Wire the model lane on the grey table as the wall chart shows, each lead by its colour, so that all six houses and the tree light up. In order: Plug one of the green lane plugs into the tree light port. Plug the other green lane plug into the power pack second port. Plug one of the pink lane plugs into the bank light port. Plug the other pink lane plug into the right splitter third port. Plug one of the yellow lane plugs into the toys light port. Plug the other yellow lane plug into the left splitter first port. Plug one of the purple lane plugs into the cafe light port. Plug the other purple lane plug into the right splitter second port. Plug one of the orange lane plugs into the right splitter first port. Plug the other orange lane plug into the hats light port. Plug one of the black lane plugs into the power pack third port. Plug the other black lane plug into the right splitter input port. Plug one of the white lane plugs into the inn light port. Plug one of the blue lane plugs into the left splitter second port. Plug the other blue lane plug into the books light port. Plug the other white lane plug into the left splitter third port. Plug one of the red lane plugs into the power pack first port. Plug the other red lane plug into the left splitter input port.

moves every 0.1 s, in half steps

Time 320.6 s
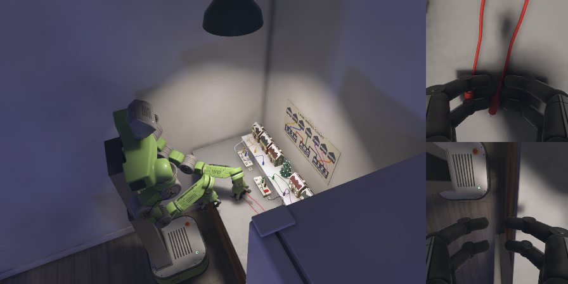C546 R467872475500600500593500536020t519482631i518518631m482519631r482481631e403827436 L516884503509599508436512424017t519517631i518483630m482483631r482516630e436824523

Lt500495500i500505500m500505500r500496500
Lt500495500m500505500r500495500
Lt500496500i500505500m500505500r500495500
Li500505500m500500499r500501500
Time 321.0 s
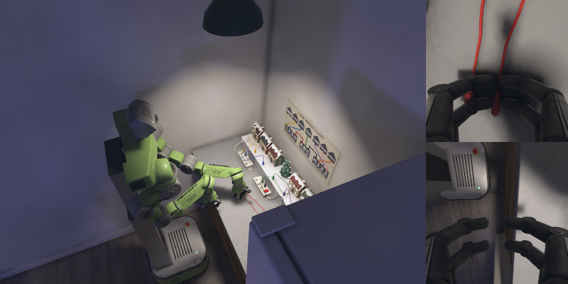C546 R467872475500600500593500536020t519482631i518518631m482519631r482481631e403827436 L516884503509599508436512424006t519511631i518489631m482487632r482512631e436824523

Lt500497500i500505500m500500499r500501500
Lt500496500i500505500
Lt500496500i500505500
Lt500496500i500505500
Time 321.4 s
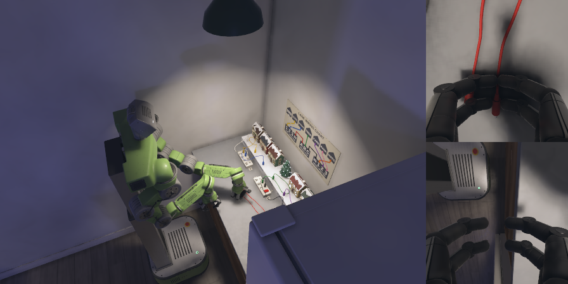C546 R467872475500600500593500536020t519482631i518518631m482519631r482481631e403827436 L516884503510599508436512424000t519508632i518493631m482486631r482513630e436824523

Lt500495499i500506499
Lt500499498i500502498m500501499r500499500
Lt499491493i500515490m500514493r500487493
Lt499484486i500525480m500524484r500477484
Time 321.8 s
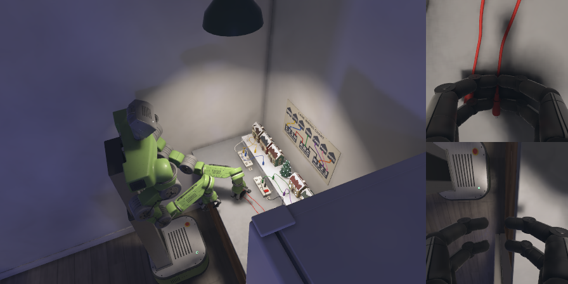C546 R467872475500600500593500536020t519482631i518518631m482519631r482481631e403827436 L516884503510599507436512424000t518507632i518494631m482489630r482512629e436824523

Lt500479482i500530473m500528478r500472478
Li500529474m500527479r500473480
Lt500480483
Li500528475
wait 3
Le498494501
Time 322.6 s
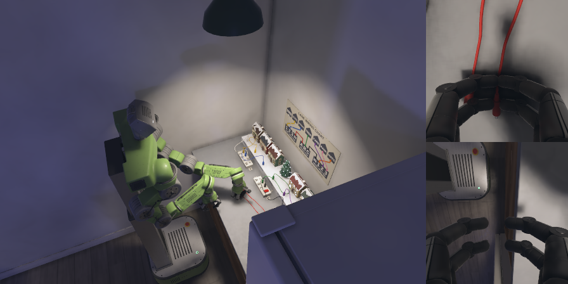C546 R467872475500600500593500536020t519482631i518518631m482519631r482481631e403827436 L516884503510599507436512424000t518507631i518495631m482489629r482511629e436824523

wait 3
Le498456501
hold
hold
L498486501
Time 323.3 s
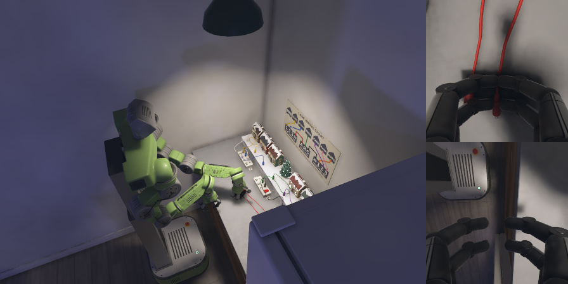C546 R467872475500600500593500536020t519482631i518518631m482519631r482481631e403827436 L516884503510599507436512424000t518507631i518495631m482489629r482511629e436823523

L498468501
L500440504499494498500
L502412508499484498500
L514396520497466499500
